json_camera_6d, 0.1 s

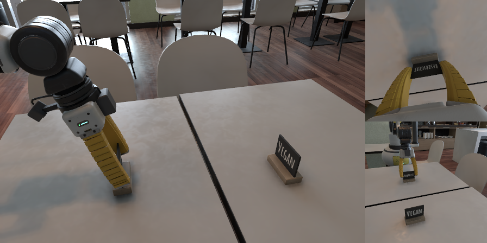R -120 89 525, 30 77 57, -20 -53 82, 73. Camera 1149, -2 -84 -55
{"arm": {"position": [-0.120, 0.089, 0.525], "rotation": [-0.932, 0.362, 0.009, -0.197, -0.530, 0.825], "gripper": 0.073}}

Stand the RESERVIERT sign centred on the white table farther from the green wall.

{"arm": {"position": [-0.120, 0.087, 0.523], "rotation": [-0.933, 0.361, 0.009, -0.197, -0.530, 0.825], "gripper": 0.065}}
